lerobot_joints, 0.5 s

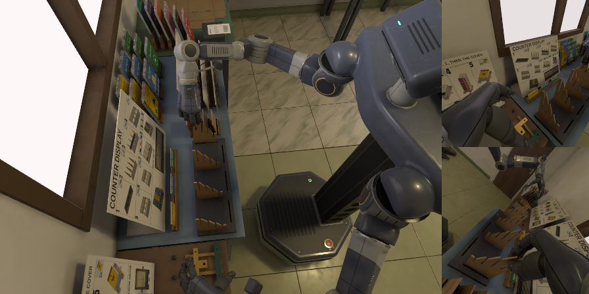R joints 45 81 -65 67 111 -90 -66, 542 -194 963, 6 12 -99, 2 99 12, 0, tips 15 39 124, 23 53 125, 7 53 125, -9 40 60, -20 37 56. L joints 56 66 -38 73 90 -94 -3, 534 300 1004, -13 -55 -83, -93 35 -9, 96, tips 15 12 123, 21 -106 124, 4 -106 125, -13 -107 122, -28 -104 102. Torso joints 487. Base. Camera 502 367 1750, -4 -49 -87, -99 11 -1
{"right_j1.pos": 44.8, "right_j2.pos": 81.0, "right_j3.pos": -64.5, "right_j4.pos": 66.8, "right_j5.pos": 111.2, "right_j6.pos": -89.7, "right_j7.pos": -66.1, "right_grip.pos": 0, "right_thumb_x.pos": 15.5, "right_thumb_y.pos": 39.1, "right_thumb_z.pos": 124.3, "right_index_x.pos": 23.4, "right_index_y.pos": 53.1, "right_index_z.pos": 125.4, "right_middle_x.pos": 7.2, "right_middle_y.pos": 52.5, "right_middle_z.pos": 125.3, "right_ring_x.pos": -9.3, "right_ring_y.pos": 39.6, "right_ring_z.pos": 60.0, "right_little_x.pos": -19.8, "right_little_y.pos": 37.4, "right_little_z.pos": 56.3, "left_j1.pos": 55.7, "left_j2.pos": 66.4, "left_j3.pos": -38.0, "left_j4.pos": 73.4, "left_j5.pos": 89.6, "left_j6.pos": -93.9, "left_j7.pos": -3.0, "left_grip.pos": 100, "left_thumb_x.pos": 15.1, "left_thumb_y.pos": 12.0, "left_thumb_z.pos": 123.1, "left_index_x.pos": 21.1, "left_index_y.pos": -105.7, "left_index_z.pos": 124.2, "left_middle_x.pos": 4.0, "left_middle_y.pos": -106.2, "left_middle_z.pos": 125.3, "left_ring_x.pos": -12.5, "left_ring_y.pos": -106.9, "left_ring_z.pos": 121.5, "left_little_x.pos": -28.1, "left_little_y.pos": -104.4, "left_little_z.pos": 102.2, "t1.pos": 487.0, "forward.pos": 0.0, "left.pos": 0.0, "turn_left.pos": 0.0}

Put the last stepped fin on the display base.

{"right_j1.pos": 44.1, "right_j2.pos": 81.5, "right_j3.pos": -65.3, "right_j4.pos": 66.0, "right_j5.pos": 111.6, "right_j6.pos": -90.6, "right_j7.pos": -67.8, "right_grip.pos": 0, "right_thumb_x.pos": 17.2, "right_thumb_y.pos": 55.5, "right_thumb_z.pos": 117.5, "right_index_x.pos": 21.6, "right_index_y.pos": 45.1, "right_index_z.pos": 122.2, "right_middle_x.pos": 5.9, "right_middle_y.pos": 44.1, "right_middle_z.pos": 121.2, "right_ring_x.pos": -9.5, "right_ring_y.pos": 39.8, "right_ring_z.pos": 59.4, "right_little_x.pos": -19.5, "right_little_y.pos": 38.2, "right_little_z.pos": 56.3, "left_j1.pos": 55.7, "left_j2.pos": 66.5, "left_j3.pos": -37.9, "left_j4.pos": 73.4, "left_j5.pos": 89.6, "left_j6.pos": -93.9, "left_j7.pos": -3.0, "left_grip.pos": 100, "left_thumb_x.pos": 15.1, "left_thumb_y.pos": 12.0, "left_thumb_z.pos": 123.1, "left_index_x.pos": 21.1, "left_index_y.pos": -105.7, "left_index_z.pos": 124.2, "left_middle_x.pos": 4.0, "left_middle_y.pos": -106.2, "left_middle_z.pos": 125.3, "left_ring_x.pos": -12.5, "left_ring_y.pos": -106.9, "left_ring_z.pos": 121.5, "left_little_x.pos": -28.1, "left_little_y.pos": -104.4, "left_little_z.pos": 102.2, "t1.pos": 486.4, "forward.pos": 0.1, "left.pos": 0.1, "turn_left.pos": 0.0}
